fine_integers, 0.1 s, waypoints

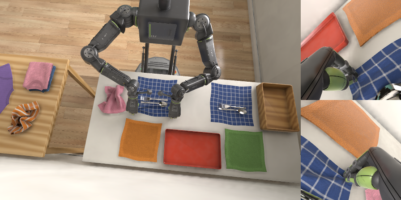R 531 -122 15, -4 0 -100, 100 0 -4, 0, tips 14 45 125, 22 50 126, 4 51 126, -12 47 122, -28 49 109. L 533 116 15, -2 0 -100, -100 0 2, 0, tips 16 -44 124, 21 -51 126, 6 -45 124, -12 -47 121, -27 -49 110. Base. Camera 784 3 1125, -29 -3 -96, -10 99 0
53050,-12186,1509,-22046,-22050,412,0,1404,4514,12493,2247,5044,12570,366,5136,12558,-1218,4655,12189,-2783,4918,10939,53304,11573,1476,22144,-22062,-291,0,1554,-4450,12445,2099,-5095,12584,638,-4505,12438,-1211,-4721,12145,-2730,-4901,10959,0,0,0

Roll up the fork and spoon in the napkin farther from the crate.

52870,-12406,1910,-22073,-22014,463,17,1933,8105,10683,1861,3127,11625,480,4219,12074,-1216,4729,12187,-2776,4993,10937,53083,11752,1676,22174,-22071,-408,0,1888,-7612,10772,1929,-3239,11750,473,-3732,12043,-1211,-4713,12144,-2714,-4939,10957,54,-47,-3
